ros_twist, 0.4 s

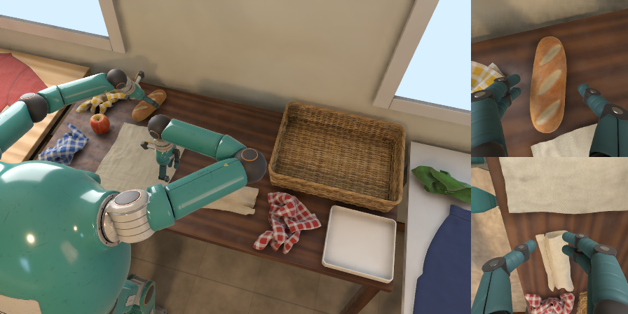R 348 -175 898, 0 0 -100, 100 1 0, 40, tips 0 -30 146, 12 28 147, -12 28 147. L 696 78 814, 45 -13 -88, -29 -96 0, 92, tips 0 55 146, 12 -53 147, -12 -54 146. Base. Camera -326 -588 2050, 56 15 -81, 28 -96 2

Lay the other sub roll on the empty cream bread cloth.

right_twist: {linear: {x: 0.000, y: 0.000, z: 0.000}, angular: {x: 0.00, y: 0.00, z: 0.00}}
right_gripper: {position: 0.040}
right_thumb: {thumb_x: 0.000, thumb_y: 0.000, thumb_z: 0.000}
right_index: {index_x: 0.000, index_y: 0.000, index_z: 0.000}
right_middle: {middle_x: 0.000, middle_y: 0.000, middle_z: 0.000}
left_twist: {linear: {x: 0.024, y: -0.010, z: -0.054}, angular: {x: 0.00, y: 0.01, z: 0.00}}
left_gripper: {position: 0.092}
left_thumb: {thumb_x: 0.000, thumb_y: 0.000, thumb_z: 0.000}
left_index: {index_x: 0.000, index_y: 0.000, index_z: 0.000}
left_middle: {middle_x: 0.000, middle_y: 0.000, middle_z: 0.000}
cmd_vel: {linear: {x: 0.000, y: 0.000}, angular: {z: 0.000}}
